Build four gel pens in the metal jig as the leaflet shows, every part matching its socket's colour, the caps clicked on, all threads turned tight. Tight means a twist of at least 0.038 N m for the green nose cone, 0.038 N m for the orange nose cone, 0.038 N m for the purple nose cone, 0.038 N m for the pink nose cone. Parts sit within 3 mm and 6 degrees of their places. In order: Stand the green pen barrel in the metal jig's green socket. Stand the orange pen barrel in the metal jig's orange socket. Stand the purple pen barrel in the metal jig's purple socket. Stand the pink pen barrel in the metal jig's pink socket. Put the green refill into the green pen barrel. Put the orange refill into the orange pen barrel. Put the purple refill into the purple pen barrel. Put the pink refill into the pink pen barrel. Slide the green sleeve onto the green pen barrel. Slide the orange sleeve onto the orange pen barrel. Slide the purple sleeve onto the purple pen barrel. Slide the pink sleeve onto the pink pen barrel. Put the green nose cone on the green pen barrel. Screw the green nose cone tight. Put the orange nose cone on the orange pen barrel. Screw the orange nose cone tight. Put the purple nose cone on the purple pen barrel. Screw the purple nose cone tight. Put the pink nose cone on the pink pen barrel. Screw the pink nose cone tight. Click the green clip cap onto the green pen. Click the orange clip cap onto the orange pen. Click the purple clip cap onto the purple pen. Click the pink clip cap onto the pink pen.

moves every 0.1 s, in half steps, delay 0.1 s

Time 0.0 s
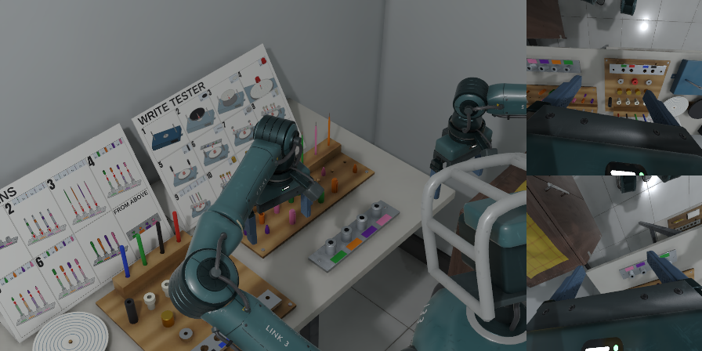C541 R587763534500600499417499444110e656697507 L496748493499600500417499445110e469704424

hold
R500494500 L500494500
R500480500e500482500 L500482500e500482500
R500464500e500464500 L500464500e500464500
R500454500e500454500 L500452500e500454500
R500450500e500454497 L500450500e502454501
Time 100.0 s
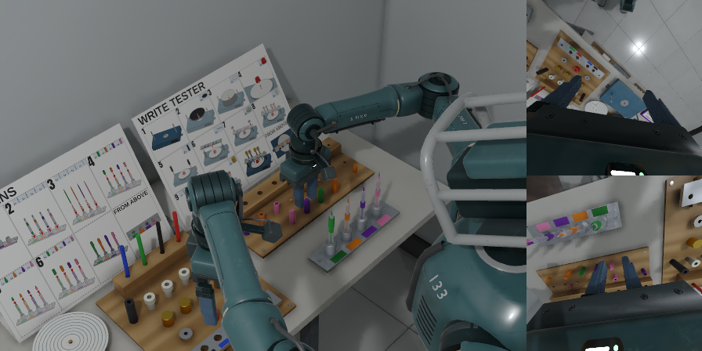C541 R508787549500600499429499430028e579734573 L473733443500600500473499404110e498689373

R421566548
R425568546
R437564538
R455554527
R476534516
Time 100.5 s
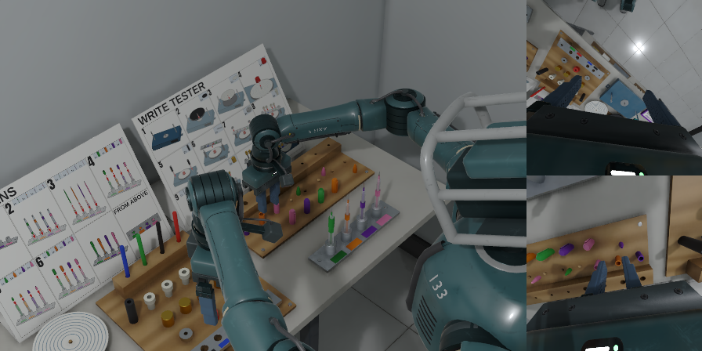C541 R488803561500600499429499430028e562741568 L473733443500600499473499404110e498689373

hold
hold
R501500498500502500500
hold
hold
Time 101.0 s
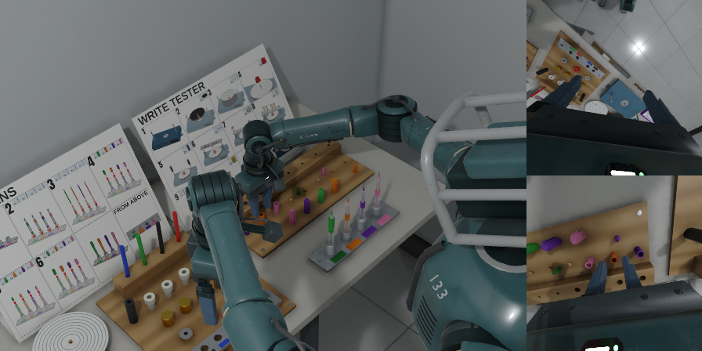C541 R485807563500600499429499430028e559743566 L474733443500600499473499404110e498689373

hold
R500516503
R500532503
R500536500
R500530500
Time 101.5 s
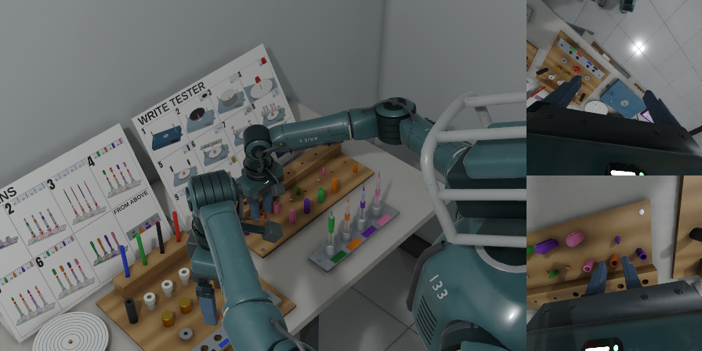C541 R485812564500600499428500430028e559744566 L473733443500600499473499404110e498689373

R500518500
hold
hold
R500500500500500500472
hold
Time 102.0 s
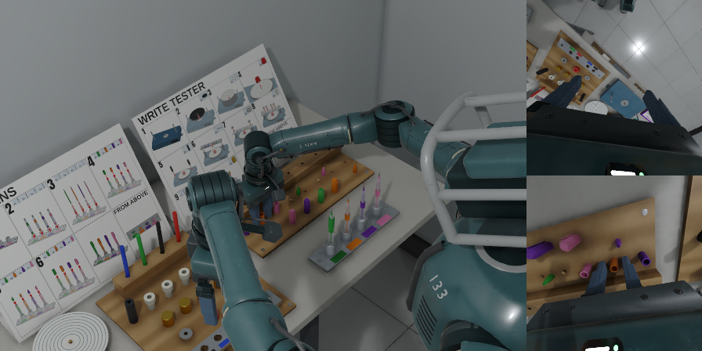C541 R485815563500600499428499430028e559745565 L474733443500600499473499404110e498689373

hold
hold
hold
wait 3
R500486500
R501468498
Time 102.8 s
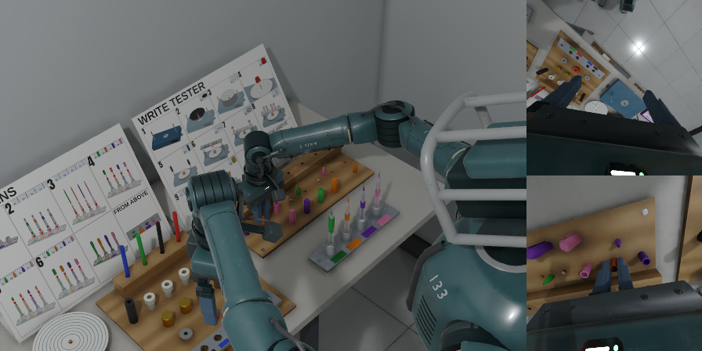C541 R485815564500600499428499430012e559745565 L473733443500600499473499404110e498689373

R514442496
R531420492
R552414487
R568420480
R579432476
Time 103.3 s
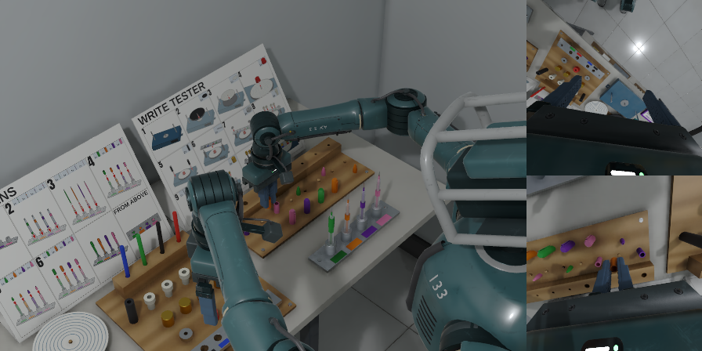C541 R491799562500600499428499430012e566739569 L473733443500600499473499404110e498689373

R586438474
R590448473
R593454472
R597462471
R597470471
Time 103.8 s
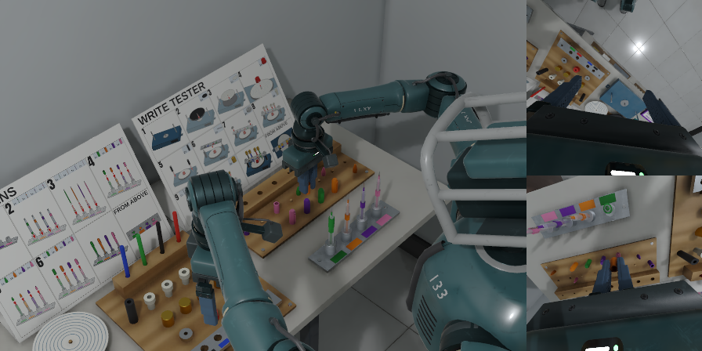C541 R514782555499600499428499430012e587733574 L473733443500600499473499404110e498689373

R586484474
R568496480
R540502487
hold
hold
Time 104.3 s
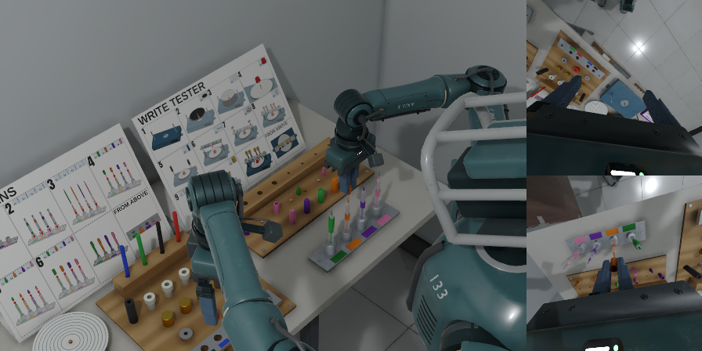C541 R534778548500600499428499430012e604731574 L474733443500600499473499404110e498689373

hold
hold
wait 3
R498504499
R498516499
R498528499
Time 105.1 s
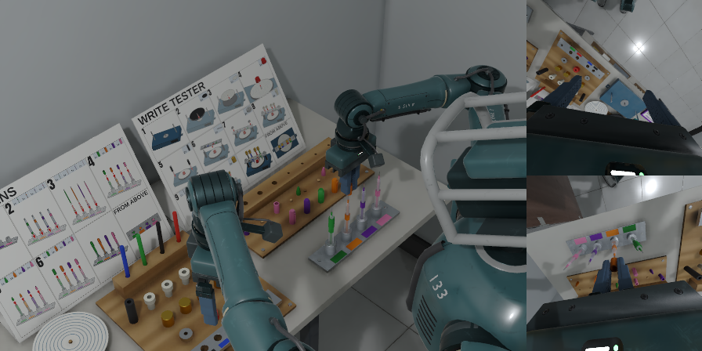C541 R534778548500600499428499430012e604731574 L474733443500600499473499404110e498689373

R500528500
R500520500
R500512500
R500510500
R499512502
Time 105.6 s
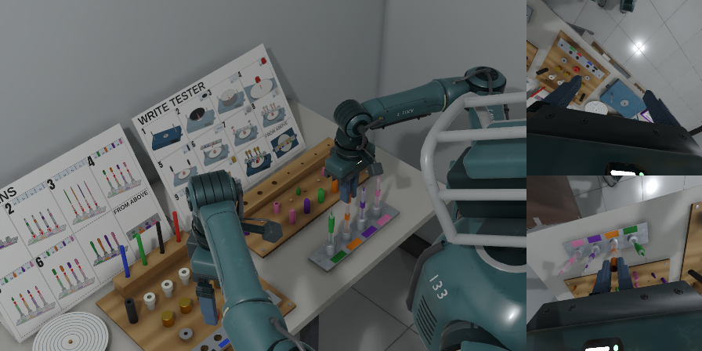C541 R534784548500600499428499430012e604731574 L474733443500600499473499404110e498689373

R500514500
hold
hold
hold
R500522500
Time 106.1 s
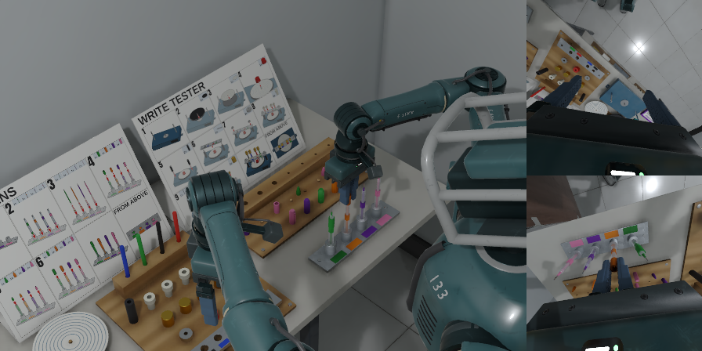C541 R534786548500600499428499430012e604732574 L474733443500600500473499404110e498689373

R500536500
R500546500
R500550500
R500550500
R502548501
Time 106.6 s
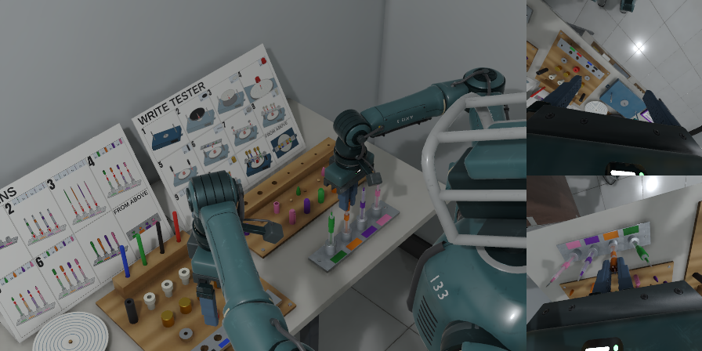C541 R534791548500600499428499430012e604732574 L474733442500600500473500404110e498689373

R503538500
hold
hold
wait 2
R503512500
R503504500498498499516
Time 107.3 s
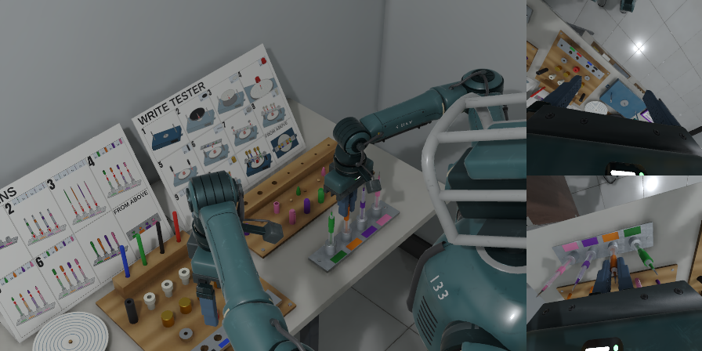C541 R534795548499600499428499430012e604733574 L474733442500600500473500404110e498689373

hold
R500500500
hold
hold
hold
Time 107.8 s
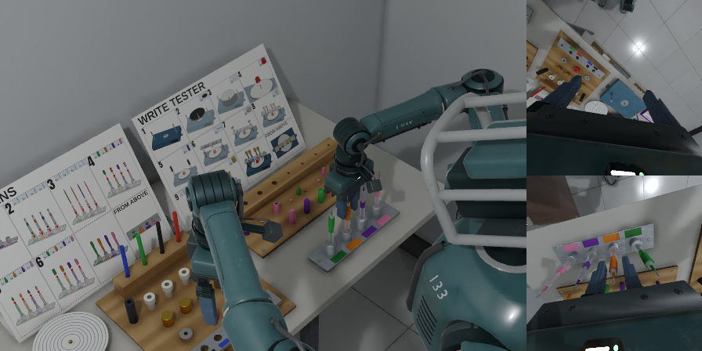C541 R534795548500600499429499430028e604733574 L474733443500600500473499404110e498689373

R500480500
R500460500
R500446500
R494442500
R465450504e461496506
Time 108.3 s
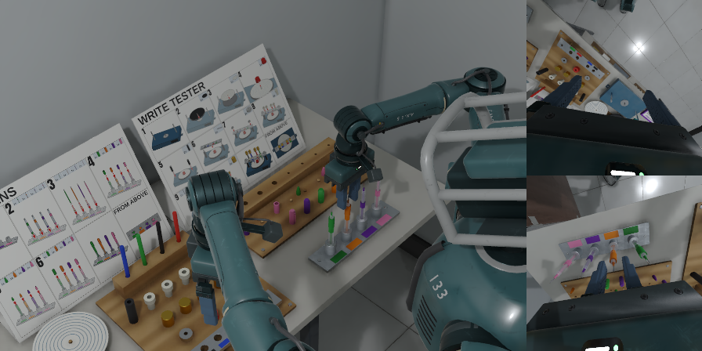C541 R534786548500600499429499430028e605732574 L474733443500600499473499404110e498689373

R431464509e427500508
R409496510e410504503
R399522510
R397540511
R397550511
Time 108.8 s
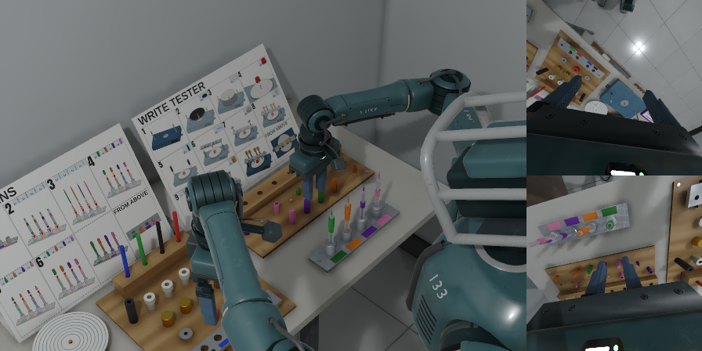C541 R513783551500600498429499430028e586733574 L473733443500600499473499404110e498689372

R401556510
R403560511
R406562511
R409564510502502501500
R424562508
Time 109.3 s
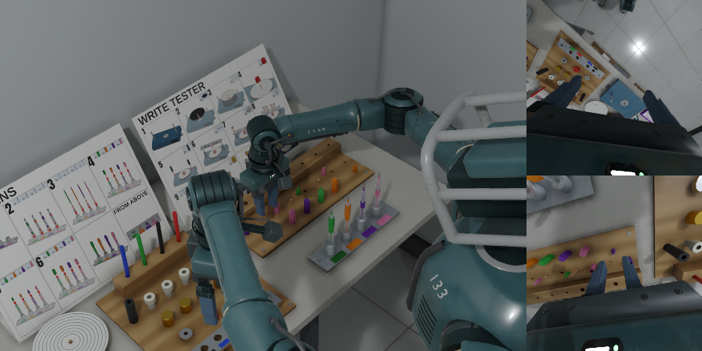C541 R486799554501600499429499430028e562739568 L474733443500600499473499404110e498689373

R441552507
R468532504
hold
hold
hold
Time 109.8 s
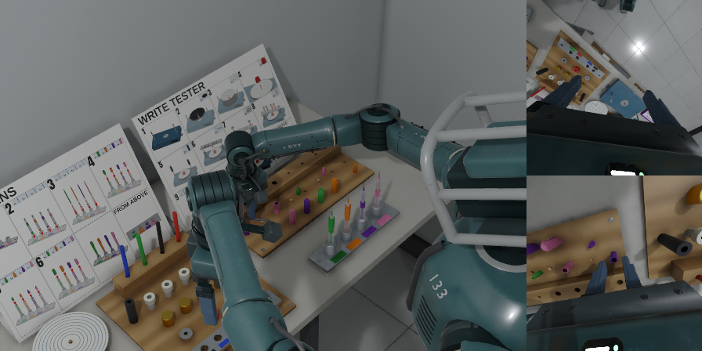C541 R476808555500600499428500430028e550743561 L474733443500600499473499404110e498689373

hold
R500516500
R500530500
R500536500
R500530500
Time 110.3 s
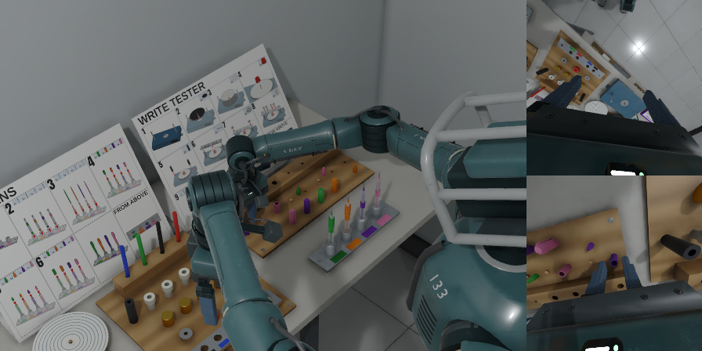C541 R476812555500600499428500430028e550745560 L474733443500600499473499404110e498689372

R501518498
hold
hold
R502500501500500500472
hold
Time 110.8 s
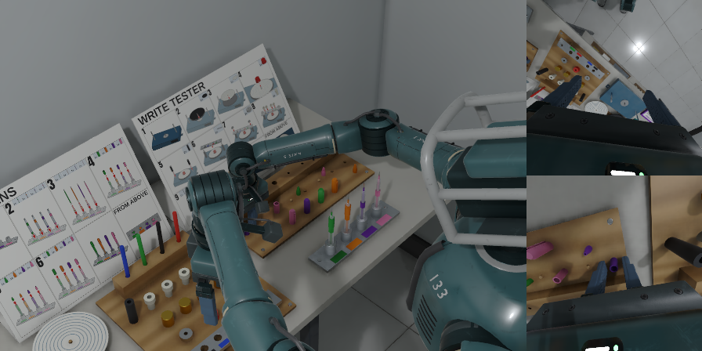C541 R476815555500600499428500430028e550747560 L474733443500600499473499404110e498689372

hold
hold
hold
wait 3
R500488500
R503470500
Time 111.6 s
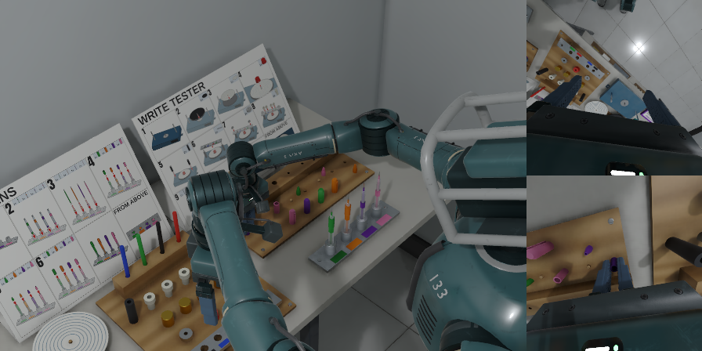C541 R477815555500600499428500430012e550746560 L473733443500600499473499404110e498689372

R518440500
R540420503
R563420504
R581426504
R591438505
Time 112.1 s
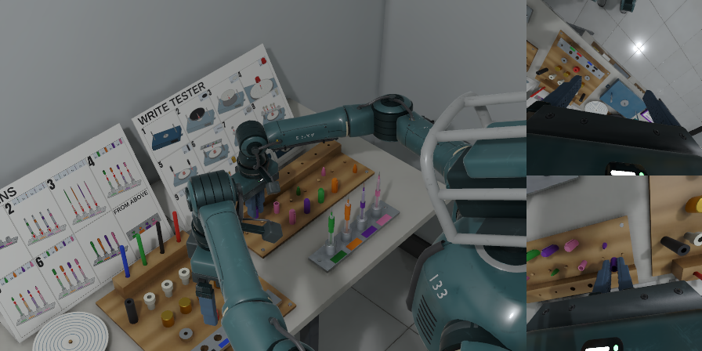C541 R484799555499600500428499430012e559740566 L473733443500600499473499404110e498689373

R598444506
R601452506
R604458506
R607464505
R607468505
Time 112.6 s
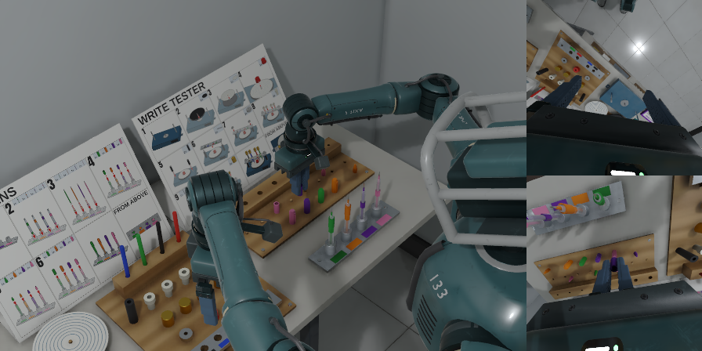C541 R510784556499600499428499430012e583734574 L473733443500600500473499404110e498689372

R607474505
R607480505
R595490506
R575500505
R541502501
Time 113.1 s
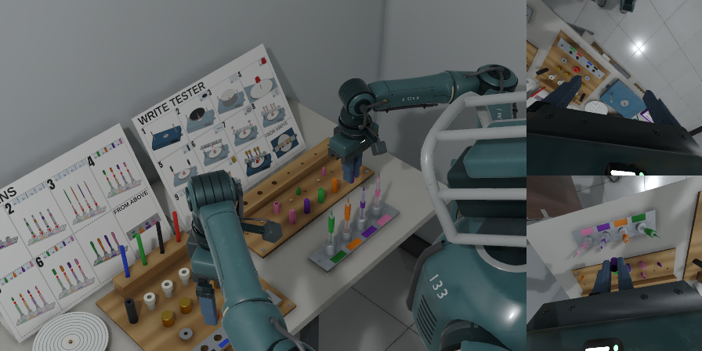C541 R538777558499600499428499430012e612729572 L474733443500600500473499404110e498689372

R513500501
hold
hold
hold
hold
hold
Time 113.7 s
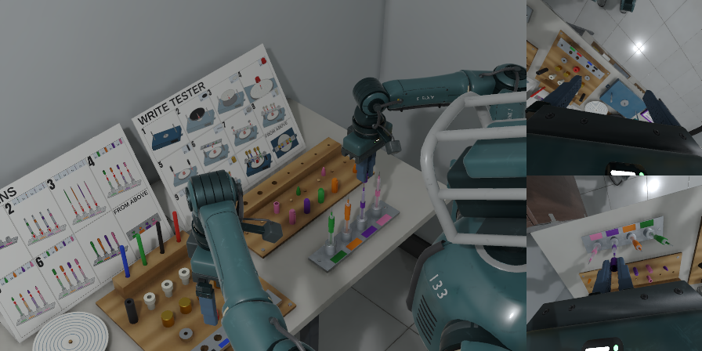C541 R544778558500600499428499430012e617728571 L474733443500600499473499404110e498689372

R500518500
R500532500
R502530501
R500522500
R500514500
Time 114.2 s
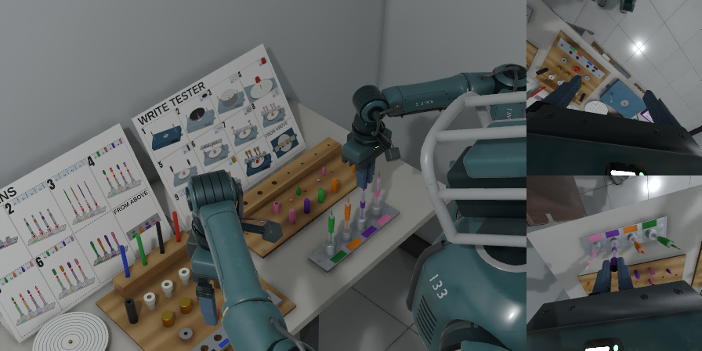C541 R544783558500600499428499430012e618728571 L473733443500600499473499404110e498689372

R500510500
R500512500
R500514500
hold
hold
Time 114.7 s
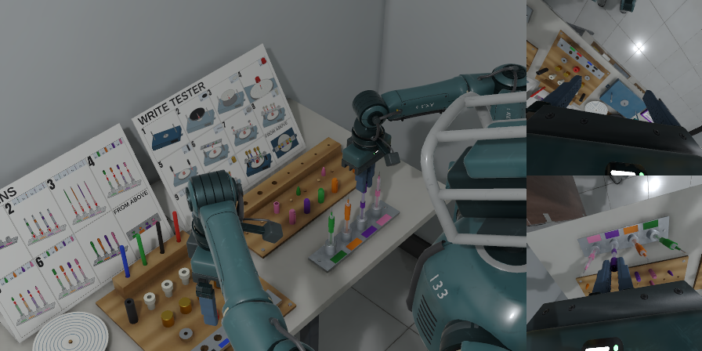C541 R544786558500600499428499430012e618728571 L474733443500600500473499404110e498689372

hold
R500520500
R500534500
R500544500
R499546502
R499544502
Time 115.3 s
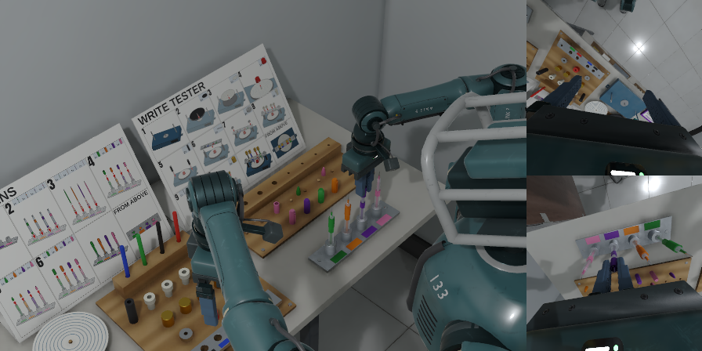C541 R544790558500600499428499430012e617728571 L474733443500600500473499404110e498689372

R502540501
R502528501
R503524500
hold
hold
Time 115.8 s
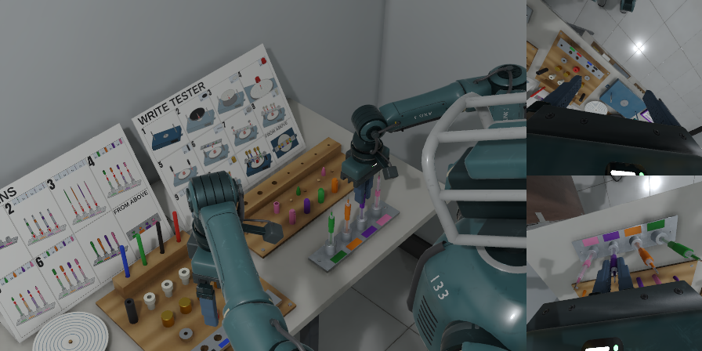C541 R543795558499600500428499430012e617729571 L474733442500600500473500404110e498689372

hold
R503512500
R503504500498498499516
hold
R500502500498500499500
hold
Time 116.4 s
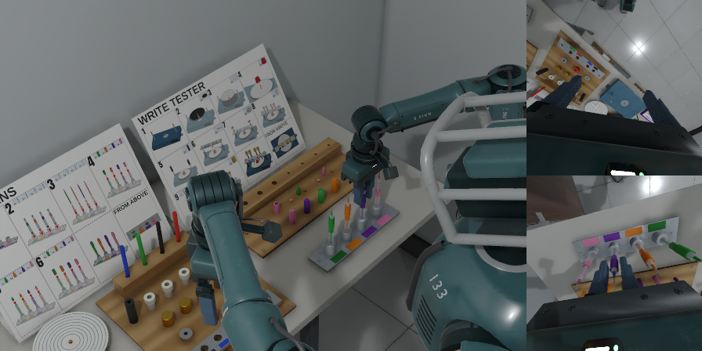C541 R544795558500600499429499430026e617729571 L473733443500600499473499404110e498689373

hold
R500498500
hold
hold
hold
R500482500e503504500
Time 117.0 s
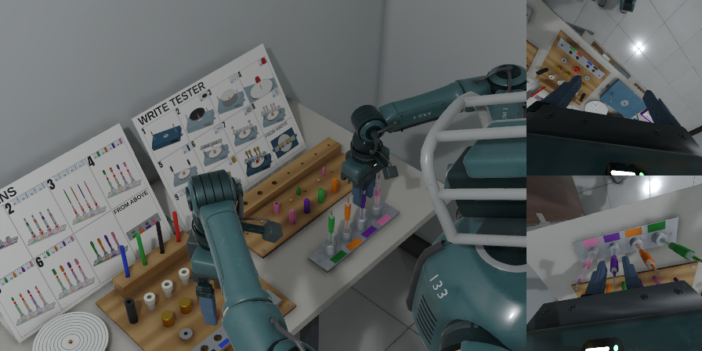C541 R544795558500600499429499430028e617729571 L474733443500600499473499404110e498689373

R500460500e503504500
R500446500e503502500
R496442502
R471450509
R440466517
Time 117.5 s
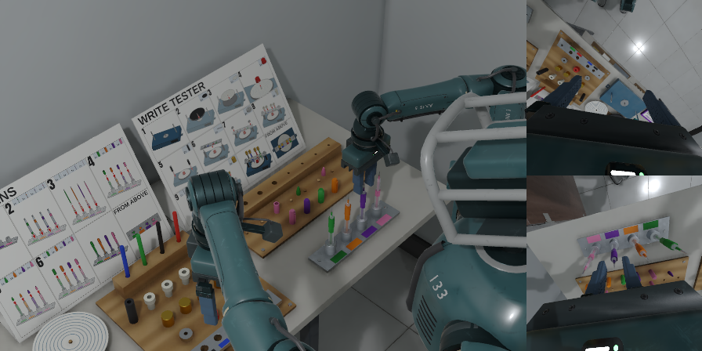C541 R543784558500600499429499430028e617729571 L474733443500600500473499404110e498689373

R418496521
R411524523
R410542525e414512510
R412550524502500501500
R414554526
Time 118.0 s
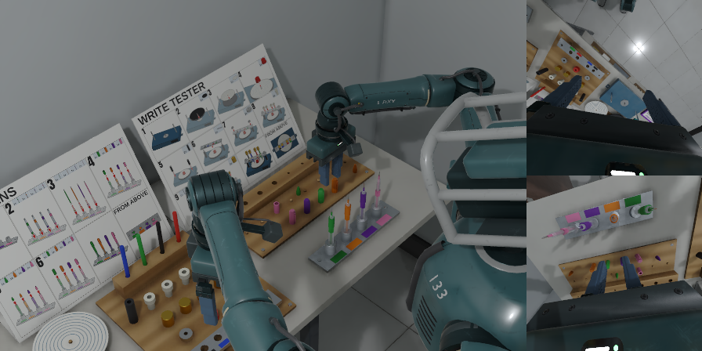C541 R523785564501600498429499430028e596732575 L474733443500600499473499404110e498689373

R415562524
R418564524
R425564522
R437558517
R451550513
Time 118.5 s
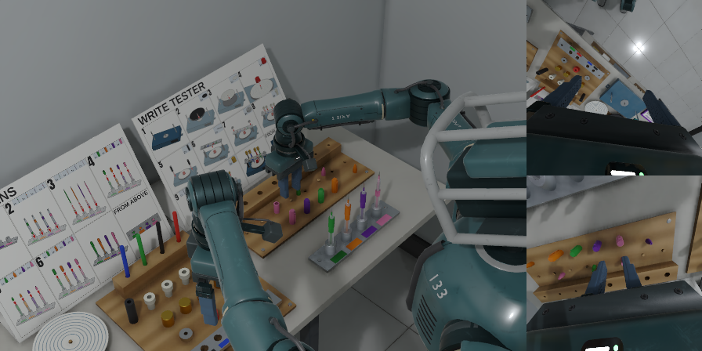C541 R501801570501600499428500430028e575738572 L473733443500600499473499404110e498689372

R474530509
hold
hold
hold
hold
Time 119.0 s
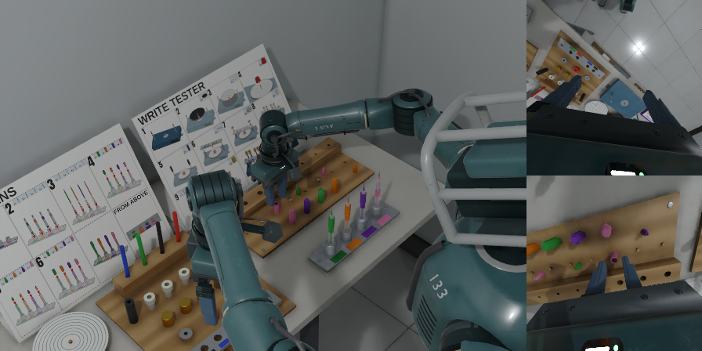C541 R494808572500600499429500430028e568741570 L474733443500600499473499404110e498689372

R500516500
R500530500
R500534500
R500532500
R500518500
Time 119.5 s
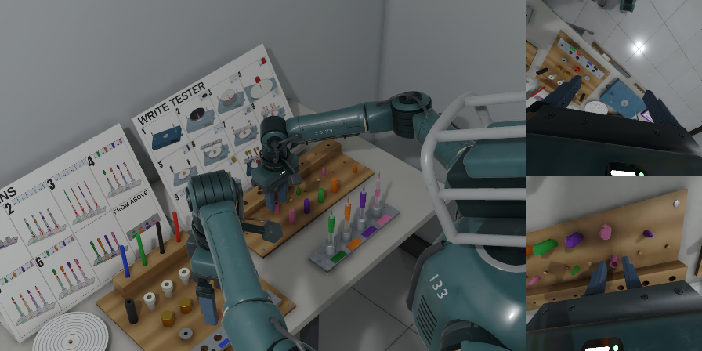C541 R494813572500600500429500430028e568743569 L473733443500600499473499404110e498689372

R500506500
hold
R500500500500500500472
hold
hold
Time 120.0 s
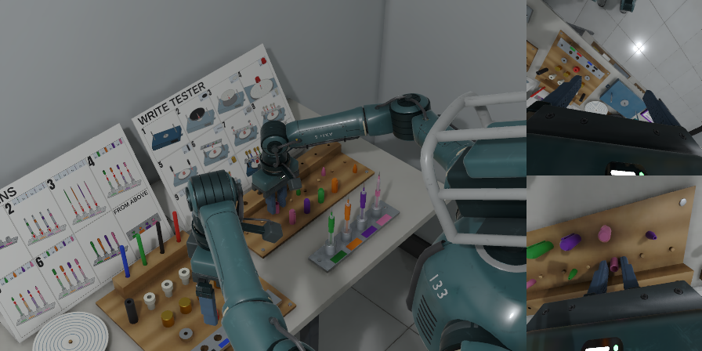C541 R494815572500600500429500430019e567744569 L474733443500600499473499404110e498689372

hold
hold
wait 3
R500488500
R503470500
R515444498
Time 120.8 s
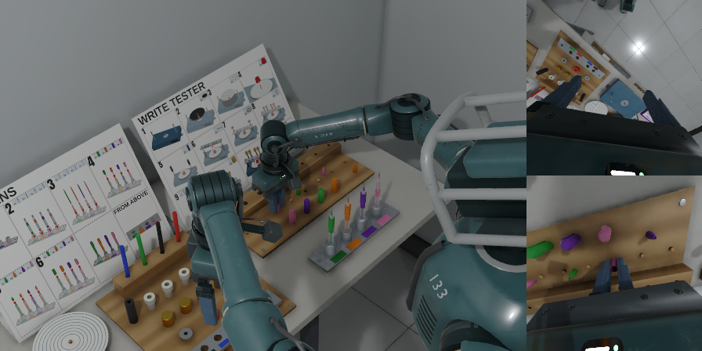C541 R494814572500600500429500430012e568744569 L473733443500600499473499404110e498689372

R532424496
R552420498
R569428497
R579438495
R585444494
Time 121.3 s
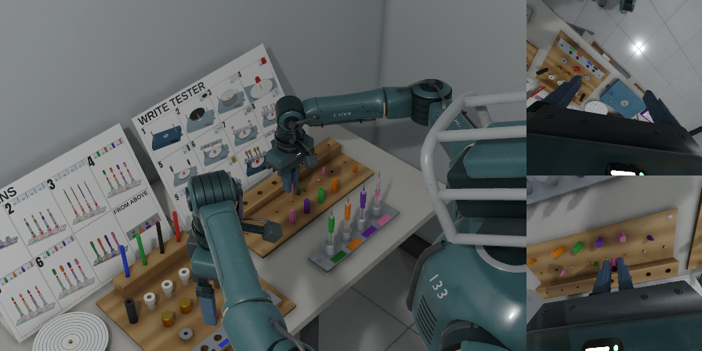C541 R505796571499600500429500430012e580737573 L473733443500600499473499404110e498689373

R587452494
R592456492
R596462493
R596466493
R597472492
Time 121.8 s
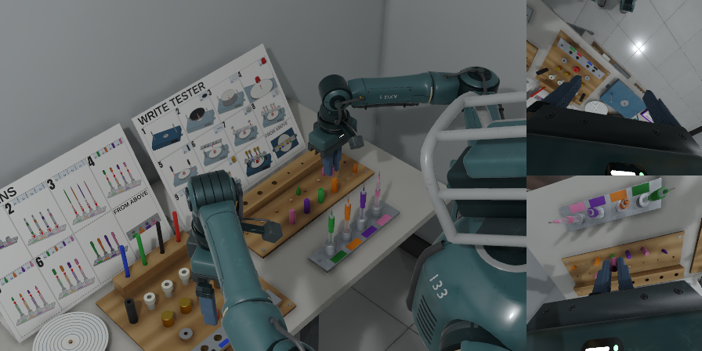C541 R529782570499600500429499430012e604731574 L473733443500600499473499404110e498689372

R596480493e593490475
R585490494e580496472
R565498496
R537502497
hold
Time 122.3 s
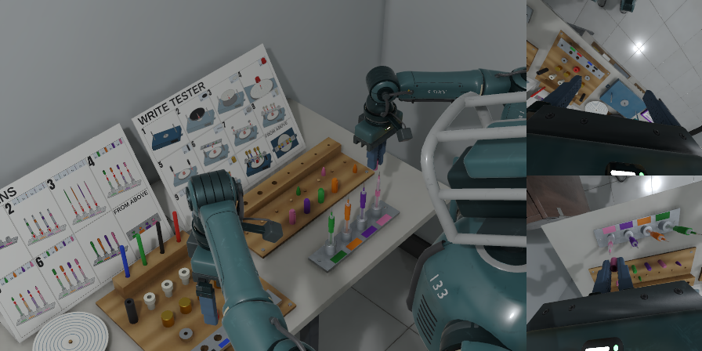C541 R552777568499600499429499430012e627728567 L474733443500600500473499404110e498689373

hold
hold
hold
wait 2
R498502499
R498506499
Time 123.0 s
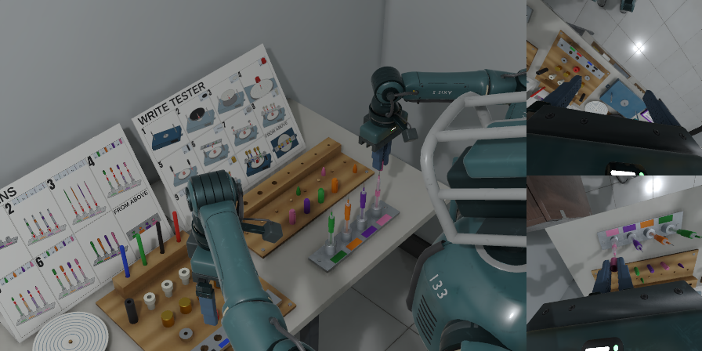C541 R553778568500600499429499430012e628728566 L473733443500600499473499404110e498689372

R498518499
R500528500
R500528500
R500520500
R500514500
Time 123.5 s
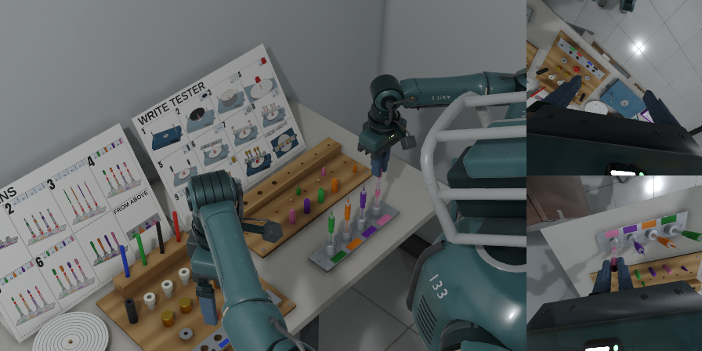C541 R553783567500600499429499430012e628728566 L474733443500600499473499404110e498689372

R500510500
R500510500
R500512500
R500510500
hold
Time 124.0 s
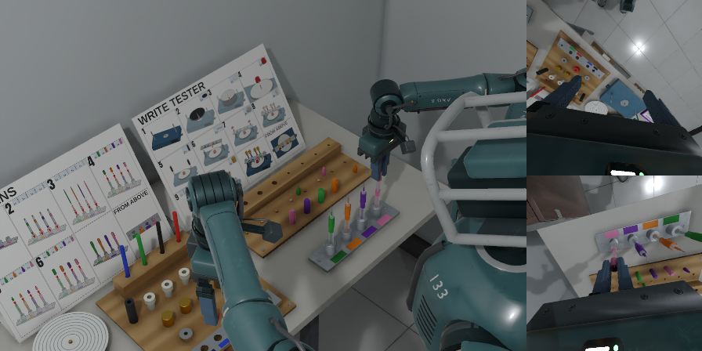C541 R553786567500600499429499430012e628728566 L474733443500600500473499404110e498689372

hold
R500522500
R500536500
R500544500
R500544500
R500544500
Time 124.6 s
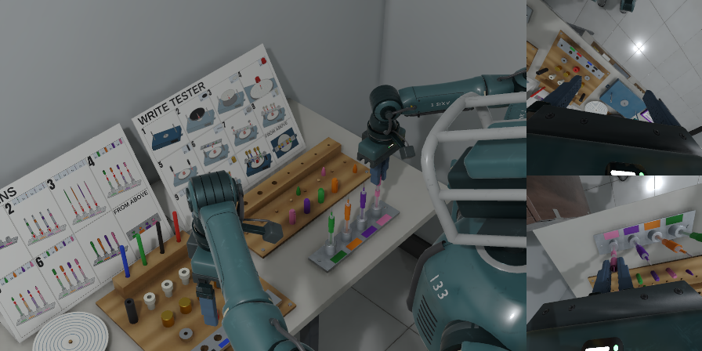C541 R553790567500600500428500430012e628727567 L474733442500600500473500404110e498689372

R500542500
R500530500
hold
hold
hold
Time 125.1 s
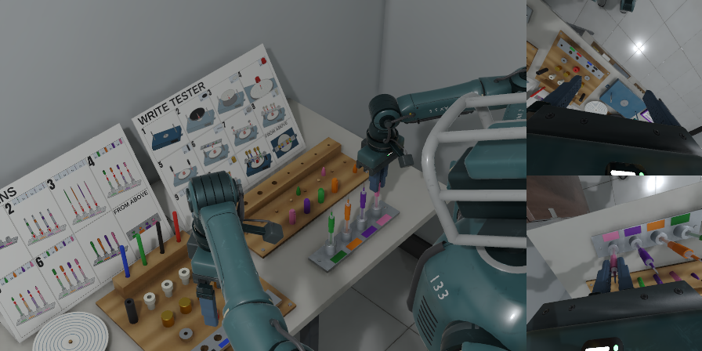C541 R553795567499600500428500430012e627727567 L474733442500600500473500404110e498689372

hold
R503512500
R503504500498500499516
hold
R500502500
hold
R500498500
